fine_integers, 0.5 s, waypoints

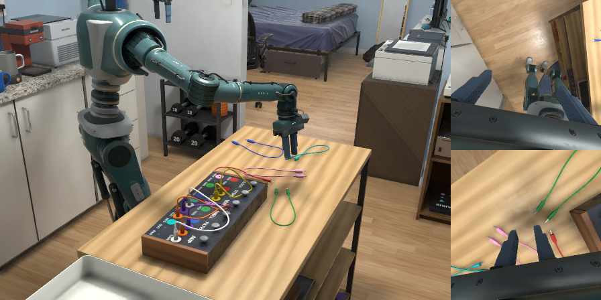R 436 -567 930, 5 -17 -98, -96 -28 0, 28. L 331 251 1273, 0 0 -100, 0 -100 0, 110. Base. Camera -518 -1785 1621, 45 79 -41, 87 -49 1
43597,-56711,93027,24212,-18180,2139,2762,33076,25148,127270,31413,20,13,11000,0,0,0

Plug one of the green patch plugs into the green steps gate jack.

38880,-58413,89685,19759,-26110,-1733,2762,33081,25115,127271,31415,21,10,11000,6,-7,2
